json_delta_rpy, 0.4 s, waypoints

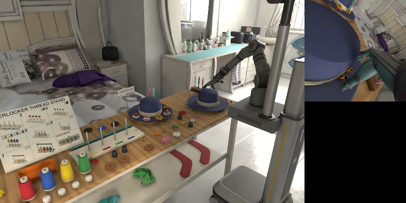R 519 -65 73, 0 0 -100, 81 59 0, 81, tips 13 -10 103, 20 89 104, 5 90 106. Base. Camera -565 1409 784, 71 -57 -40, -63 -77 -2

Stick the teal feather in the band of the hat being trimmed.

{"arm": {"position": {"x": -0.6, "y": -0.7, "z": 24.4}, "thumb": {"thumb_x": 0.1, "thumb_y": 0.0, "thumb_z": 0.0}, "index": {"index_x": -0.1, "index_y": -0.4, "index_z": 0.3}, "middle": {"middle_x": -0.1, "middle_y": 0.1, "middle_z": 0.0}}}
